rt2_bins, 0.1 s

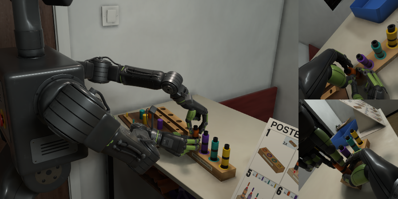R 594 18 821, 96 0 -27, 0 -100 0, 17, tips 15 30 124, 24 62 125, 5 62 125, -10 43 56, -22 42 51. L 601 19 864, 0 1 -100, -97 25 1, 17, tips 18 -28 124, 24 -60 125, 6 -60 125, -10 -41 61, -21 -40 55. Base. Camera -164 -784 1405, 53 77 -36, 83 -56 2

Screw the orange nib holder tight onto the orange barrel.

0 128 128 128 128 128 128 250 128 128 128 128 128 128 128 128 128 128 128 128 128 128 128 128 128 128 128 127 97 250 127 128 128 128 128 128 128 128 128 128 128 127 128 128 127 128 128 128
